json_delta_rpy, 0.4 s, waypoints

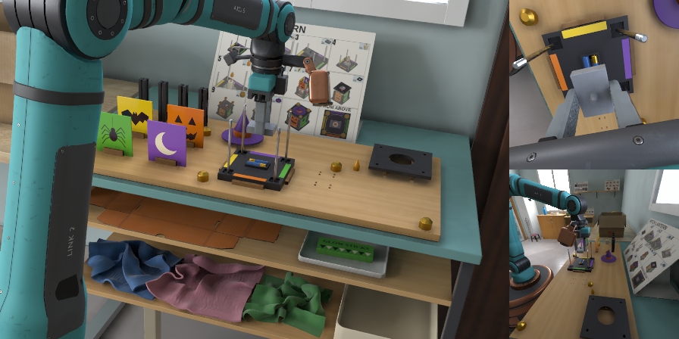R 717 -104 132, 0 0 -100, 100 9 0, 38. Camera -422 -457 607, 86 27 -44, 33 -94 7

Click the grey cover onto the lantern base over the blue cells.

{"arm": {"position": {"x": -2.6, "y": 1.3, "z": -68.0}, "rotation": {"roll": 0.1, "pitch": 0.1, "yaw": -1.2}, "grip": 0.00}}
